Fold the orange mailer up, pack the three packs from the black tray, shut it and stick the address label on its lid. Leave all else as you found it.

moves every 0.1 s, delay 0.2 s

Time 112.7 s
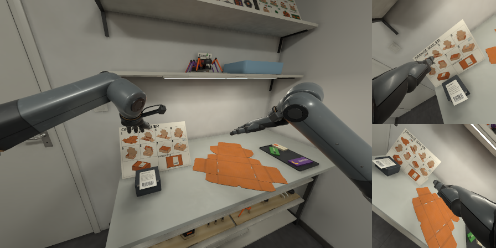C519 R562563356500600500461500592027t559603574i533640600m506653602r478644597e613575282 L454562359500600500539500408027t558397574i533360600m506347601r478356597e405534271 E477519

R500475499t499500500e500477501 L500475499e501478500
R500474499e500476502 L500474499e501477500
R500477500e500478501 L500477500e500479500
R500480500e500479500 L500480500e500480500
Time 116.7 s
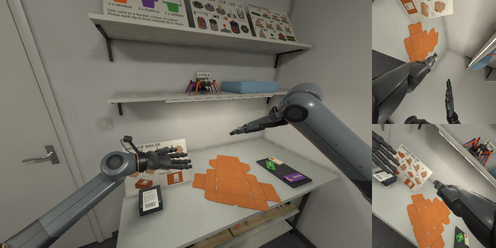C519 R562563356500600500461500592027t558603574i533641599m506653602r478644597e613575282 L495560351586452516465420452027t558397574i533360600m506347601r478356597e398595262 E477519

L418536521453489431500
L416556514454490429500
L419573504457490429500
L426588493459489428500
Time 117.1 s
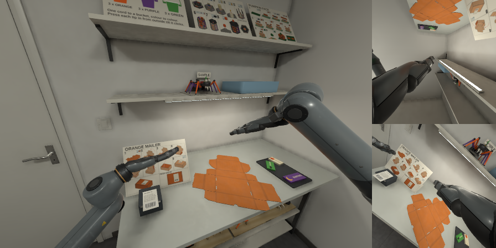C519 R562563356500600500461500592027t558603574i533641599m506653602r478644597e613575282 L459563365504441580404476487027t558397574i533360600m506347601r478356597e404617247 E477519

L432596480462487429500
L435588469466483440500
L439565464470482459500e510510466
L448544462473486475500e499503475
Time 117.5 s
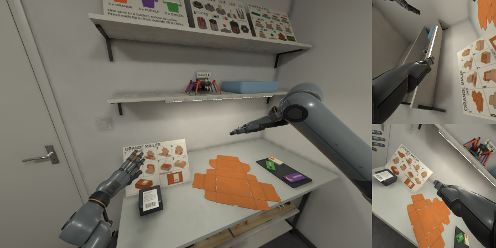C519 R562563356500600500461500592027t558603574i533641599m506653602r478644597e613575282 L425602364467522592430560460027t558397574i533360600m506347601r478356597e416632227 E477519

L461534461474492484500e494499479
L474528459476496487500e493498482
L485522458477499488500e493497482
L493517457479503489500e493497484
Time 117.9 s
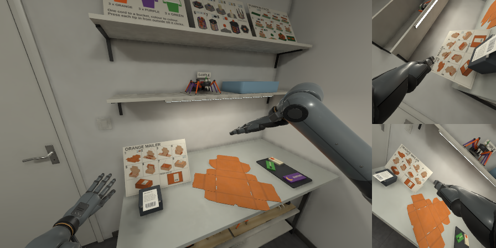C519 R562563356500600500461500592027t558603574i533641599m506653602r478644597e613575282 L403627347472571565470558424027t558397574i533360600m506347601r478356597e416634214 E477519

L499513458480505491500e493496485
L504511459482506492500e493496486
L506506461484508493500e493496487
L508504464485508495500e494496489
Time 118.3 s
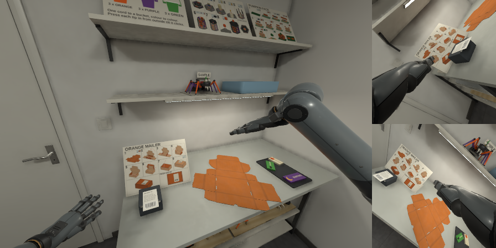C519 R562563356500600500461500592027t558603574i533641599m506653602r478644597e613575282 L399636327486591539475535410027t558397574i533360600m506347601r478356597e414633207 E477519

L508501467487508496500e494495491
L508500470489508496500e495496492
L507499474490508497500e496497494
L506499479492506498500e496497495
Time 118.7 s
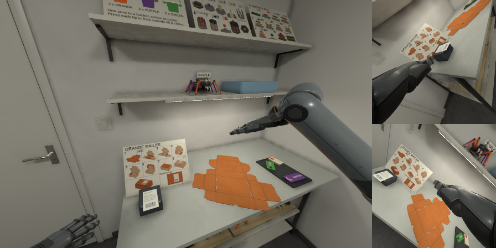C519 R562563356500600500461500592027t558603574i533641599m506653602r478644597e613575282 L403639310497598519466517408027t558397574i533360600m506347601r478356597e411631201 E477519

L505499484494505498500e497498496
L503499489496504499500
L501499494
L500499497499500500500
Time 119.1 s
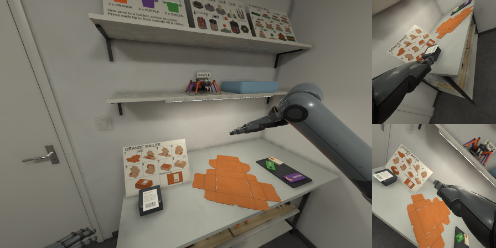C519 R562563356500600500461500592027t558603574i533641599m506653602r478644597e613575282 L406638300502600507457507410027t558397574i533360600m506347601r478356597e410630198 E477519

L500500499499500500500
hold
hold
hold
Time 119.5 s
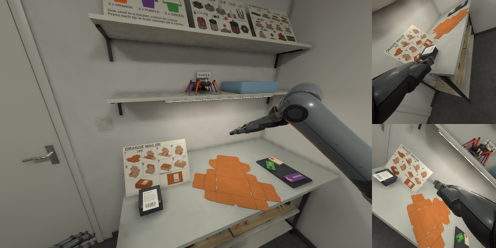C519 R562563356500600500461500592027t558603574i533641599m506653602r478644597e613575282 L407638298502600505455505411027t558397574i533360600m506347601r478356597e410629197 E477519

R500503501
R501513503499498499500
R501529505498495499500e497518499
R500544507497493499500e494530499
